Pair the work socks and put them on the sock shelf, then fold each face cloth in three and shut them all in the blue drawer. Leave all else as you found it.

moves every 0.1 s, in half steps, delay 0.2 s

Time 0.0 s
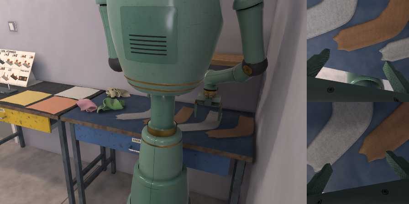C521 R573634531499600500594501466110e598547470 L508617556501600500594499466110e463553501

hold
L481494507506494501500
L452484521514484500500
L435478527518476501500
L431476528520474501500
L431478530520476501500
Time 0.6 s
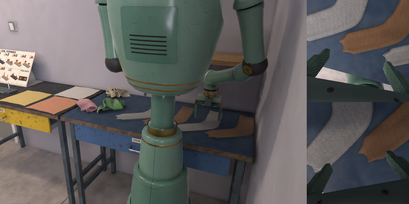C521 R573634531499600500594501466110e598547470 L502615559500600507597502474110e460554499

L433480529520476501500
L431480528520476503500
L429476530522476503500e456494486
L429476530522476501500e455494488
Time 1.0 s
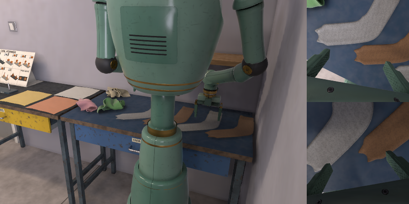C521 R573634531499600500594501466110e598547470 L487610565497598521600505493110e451554494

L429478530520476501500e462494486
L431478528520476501500
L433476529520476501500
L434476527520474501500
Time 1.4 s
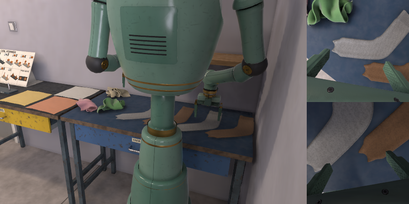C521 R573634531499600500594501466110e598547470 L471605572491593535599505513110e442553491

L434474527522474501500
L430474526522476503500e475492490
L429474528520476503500e474492496
L448482521514482502500
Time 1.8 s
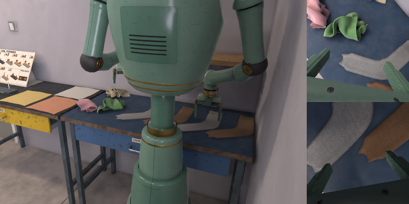C521 R573634531499600500594501466110e598547470 L456600578482586547595502532110e437551488

L477492509
L496498501502498500500
hold
hold
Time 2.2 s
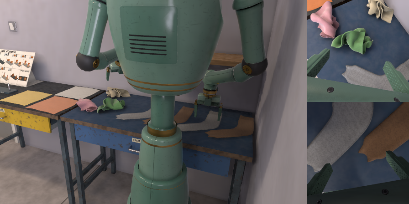C521 R573634531499600500594501466110e598547470 L447597582476582552591500542110e433550487

hold
B500503500
B500505500
R498498500 B500507500
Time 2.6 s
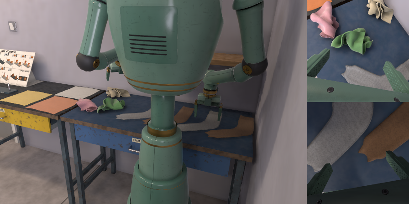C521 R573634531499600500594501466110e598547470 L447597582476582552591499542110e433550487

B500508500
B500509500
B500509500
B500508500
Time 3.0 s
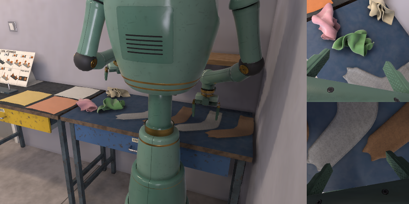C521 R570634532499600500594501466110e595547471 L445597583476582552591499542110e431550488

B500507500
B500505500
hold
L500498498
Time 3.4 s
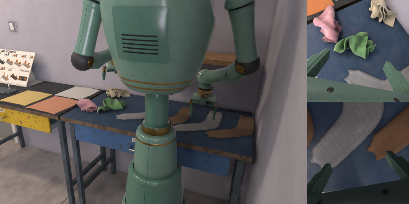C521 R566634533499600500594501466110e591547472 L441597584476582552591499542110e427550489

hold
B500501500
hold
B500502500
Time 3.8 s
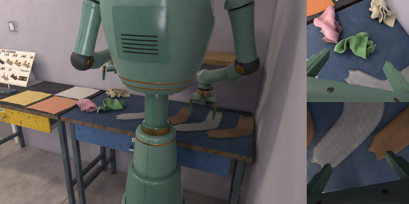C521 R566634533499600500594501466110e591547472 L441596584476582552591499542110e427550489

hold
B500502500
B500503500
B500503500
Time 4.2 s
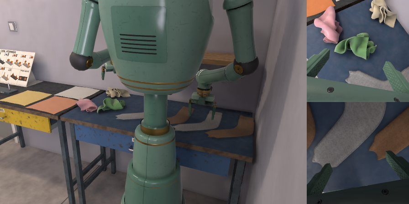C521 R565634533499600500594501466110e590547472 L440597584476582552591499542110e426550490

B500503500
B500503500
B500504500
B500504500
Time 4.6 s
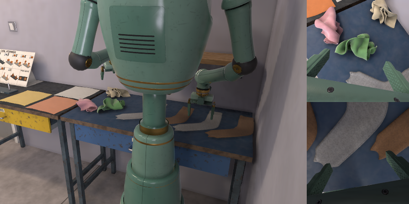C521 R564634534499600500594501466110e589547473 L439597585476582552591499542110e425550490

B500504500
B500504500
B500505500
B500505500
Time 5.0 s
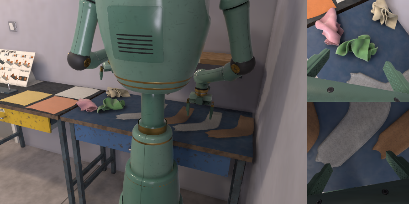C521 R562634534499600500594501466110e587547473 L437597585476582552591499542110e423550491

hold
hold
hold
hold
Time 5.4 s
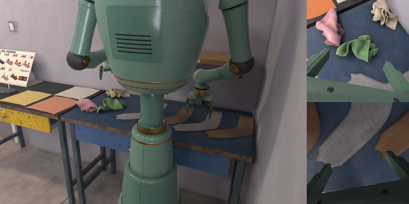C521 R562634534499600500594501466110e587547474 L436596586476582552591499542110e422550491

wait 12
B500499493
B499498478
B498497463
B498496457
B499496463
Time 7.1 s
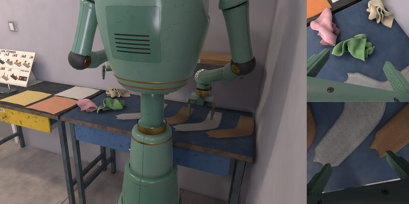C521 R565634531499600500593501462110e587547471 L442597588479582553592499538110e423550493

B499497479
hold
hold
hold
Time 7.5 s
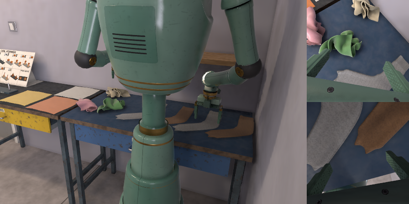C521 R571634524499600500589501454110e588547461 L454596592483582555596500530110e427550500

hold
hold
R503494507503508496460 L520488491500514500460
R504490515505516493460 L537478481498528502460
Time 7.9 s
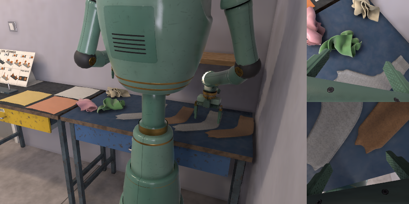C521 R571634524499600500589501454110e587547460 L454597592483582555595499530110e427550500

R505488519505518493460 L542474478498534502464
R505490519507516493477 L541474480498534500500
R507490519507516491500 L541474480498534500500
R505490519505518491500 L541474480498534502500
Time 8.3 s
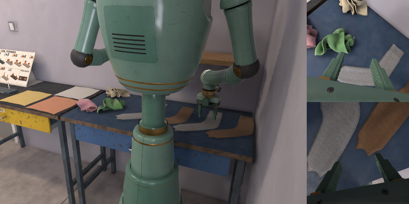C521 R572632527504600503583498444056e586548461 L461592588494582556600501510053e424549499

R503488519505518491500 L539474479498534502500e469488516
R505488519507518493500 L537474481498534500500
R505490519507518493500 L539476479498534500500
R505492519505518491500 L542474478498534500500
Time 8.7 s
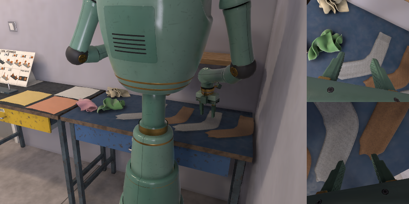C521 R573630531511599506576496435054e584548462 L469587584506583555599502487053e418547501

R505490519505518491500 L542472476498534500500
R507490519507518491500 L540472475498534502500
R508490517507516491500 L538474475498534502500
R508488517505516493500 L540474475498534500500
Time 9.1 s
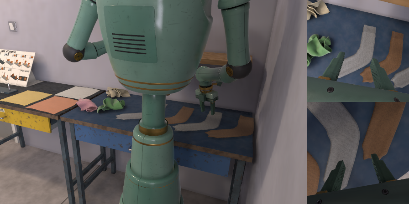C521 R575628536519598509564495423054e581549464 L479580579521584550591502458053e414544505

R505488519505518493500 L542474478498532500500
R505490519507518491500 L541474480498532500500
R505490519507518491500 L540472477498534500500
R508488517505518491500 L540472473498534502500
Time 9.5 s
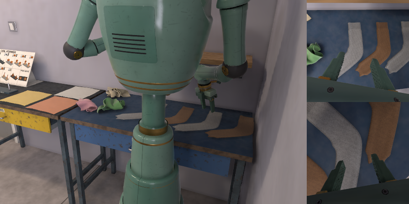C521 R576626540526596511553495415054e578549467 L488575574532585542578502437053e412543511

R506486517505516491500 L540472473498534502500
R506488517505516493500 L538474475498534500500
R504490517507518493500 L538474475498534500500
R504488517507518491500 L538474475498534502500
